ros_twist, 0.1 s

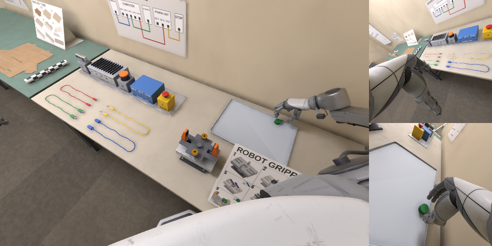R 462 -692 60, 0 0 -100, 86 51 0, 44, tips 14 21 134, 26 81 135, 7 81 135, -11 44 71. L 473 397 373, 0 0 -100, -100 0 0, 104, tips 9 10 133, 25 -112 135, 6 -113 135, -11 -113 131. Base. Camera 123 -24 733, 56 -18 -81, -30 -95 0

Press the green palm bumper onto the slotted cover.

right_twist: {linear: {x: 0.003, y: 0.006, z: -0.009}, angular: {x: -0.03, y: -0.04, z: -0.03}}
right_gripper: {position: 0.044}
right_thumb: {thumb_x: 0.000, thumb_y: 0.000, thumb_z: 0.000}
right_index: {index_x: 0.000, index_y: 0.000, index_z: 0.000}
right_middle: {middle_x: 0.000, middle_y: 0.000, middle_z: 0.000}
right_ring: {ring_x: 0.000, ring_y: 0.000, ring_z: 0.000}
left_twist: {linear: {x: 0.000, y: 0.000, z: 0.000}, angular: {x: 0.00, y: 0.00, z: 0.00}}
left_gripper: {position: 0.104}
left_thumb: {thumb_x: 0.000, thumb_y: 0.000, thumb_z: 0.000}
left_index: {index_x: 0.000, index_y: 0.000, index_z: 0.000}
left_middle: {middle_x: 0.000, middle_y: 0.000, middle_z: 0.000}
left_ring: {ring_x: 0.000, ring_y: 0.000, ring_z: 0.000}
cmd_vel: {linear: {x: 0.000, y: 0.000}, angular: {z: 0.00}}
